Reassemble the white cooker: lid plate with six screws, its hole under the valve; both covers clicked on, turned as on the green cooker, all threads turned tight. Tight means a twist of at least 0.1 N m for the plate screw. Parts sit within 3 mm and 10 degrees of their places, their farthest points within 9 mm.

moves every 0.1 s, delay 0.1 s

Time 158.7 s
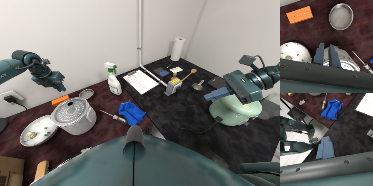C547 R563572313430571510514501599000e630536239 L381599353497598518599501514013e368546270 E498547

L476509509504482503500
L477511508503483503500
L478514507503483503500
L478514507504483504500
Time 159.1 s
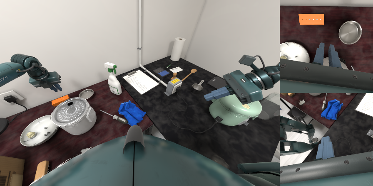C547 R563572313430571510514501599000e630536239 L370603357489597521592502540013e369548270 E498547

L478514507504483504500e504503507
L477514507504483503500e504501508
L478514507504483503500e505503509
L477513507504483503500e507508512
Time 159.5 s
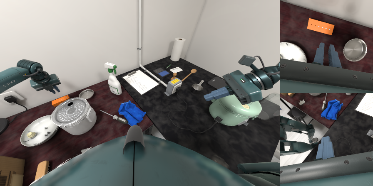C547 R563572313430571510514501599000e630536239 L361610360479595522578503563013e371550273 E498547

L478513507503483503500e509507511
L478514506503482503500
L480514506504482504500
L482514505504483504500
